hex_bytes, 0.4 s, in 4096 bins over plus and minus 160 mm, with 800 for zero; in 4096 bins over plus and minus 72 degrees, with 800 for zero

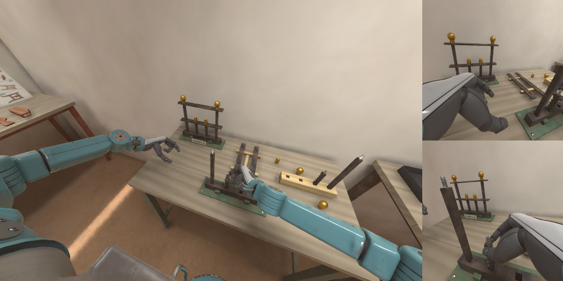R 76 525 347, -66 70 28, 35 -4 93, 2, tips 17 35 124, 17 58 125, 6 45 62. L -171 479 436, 66 71 -25, -35 0 -94, 36, tips 15 -11 124, 15 -82 125, 6 -43 75. Base. Head 21 42. Camera 656, 0 67 75, 100 0 0

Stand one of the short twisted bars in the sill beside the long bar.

7FD7FD7D2800800800FFF7EE71A84D7E48DE857800800800800800800800800800A0C800800800800800800800800800800800800800800
